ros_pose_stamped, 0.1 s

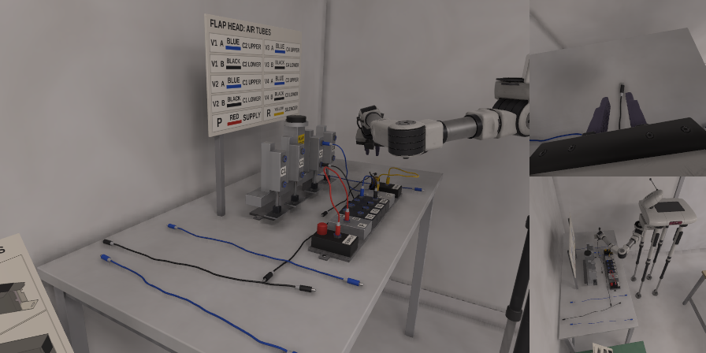R 696 -198 967, 7 -67 -74, -99 -11 0, 29. Base. Camera 297 1303 1300, 50 -82 -28, -85 -52 1
pose: {position: {x: 0.6964, y: -0.1981, z: 0.9672}, orientation: {x: 0.696, y: -0.620, z: 0.268, w: 0.241}}
gripper: {position: 0.0285}
base: {forward: 0.0000, left: 0.0000, turn_left: 0.000}

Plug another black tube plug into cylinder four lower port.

pose: {position: {x: 0.6956, y: -0.2260, z: 0.9392}, orientation: {x: 0.666, y: -0.653, z: 0.256, w: 0.254}}
base: {forward: 0.0001, left: 0.0000, turn_left: 0.000}
